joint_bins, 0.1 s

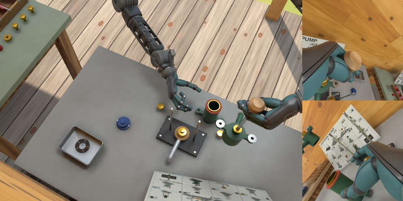R joints 2 22 -47 107 -12 -9 114, 437 89 102, 14 98 -15, 99 -14 0, 74, tips 15 2 124, 24 91 126, 7 91 125, -10 41 66. L joints 52 58 -29 93 114 -63 46, 579 232 435, -18 -93 -32, -97 13 19, 0, tips 15 -54 119, 23 -47 123, 5 -36 117, -10 -44 56. Torso joints 332. Base. Camera 984 139 1174, -41 -17 -90, -34 94 -3

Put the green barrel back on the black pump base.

128 128 128 128 128 128 128 212 128 126 128 127 131 128 127 130 128 128 126 134 128 128 128 128 128 128 128 0 128 128 128 128 128 128 128 128 128 128 128 128 128 128 128 128
